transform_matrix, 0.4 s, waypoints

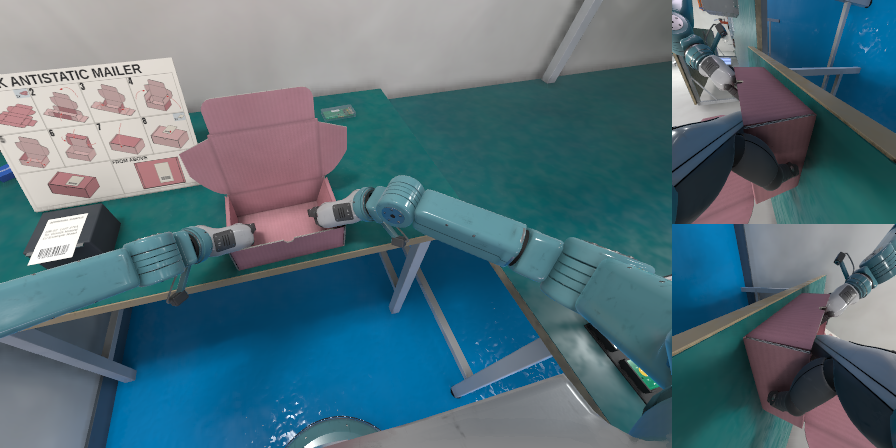R 576 -117 37, 74 -5 -67, 1 100 -7, 20, tips 15 30 124, 21 66 125, 4 65 125. L 572 103 24, 73 9 -68, -7 100 6, 3, tips 16 -34 123, 22 -53 125, 4 -53 125. Base. Head -14 52. Camera 143 -19 547, 60 -15 -78, -25 -97 0
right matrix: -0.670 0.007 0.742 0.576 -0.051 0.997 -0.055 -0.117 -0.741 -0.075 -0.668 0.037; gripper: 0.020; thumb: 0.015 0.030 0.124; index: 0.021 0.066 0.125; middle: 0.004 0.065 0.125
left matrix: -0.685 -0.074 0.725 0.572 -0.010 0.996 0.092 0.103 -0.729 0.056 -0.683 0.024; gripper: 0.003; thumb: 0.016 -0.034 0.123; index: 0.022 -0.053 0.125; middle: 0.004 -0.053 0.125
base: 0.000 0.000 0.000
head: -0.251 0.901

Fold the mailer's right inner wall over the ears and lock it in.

right matrix: -0.675 -0.032 0.737 0.577 -0.020 0.999 0.026 -0.119 -0.738 0.003 -0.675 0.036; gripper: 0.000; thumb: 0.018 0.057 0.114; index: 0.020 0.045 0.118; middle: 0.004 0.057 0.122
left matrix: -0.672 -0.069 0.738 0.573 -0.006 0.996 0.089 0.105 -0.741 0.055 -0.670 0.018; gripper: 0.000; thumb: 0.019 -0.065 0.109; index: 0.019 -0.032 0.114; middle: 0.005 -0.042 0.119
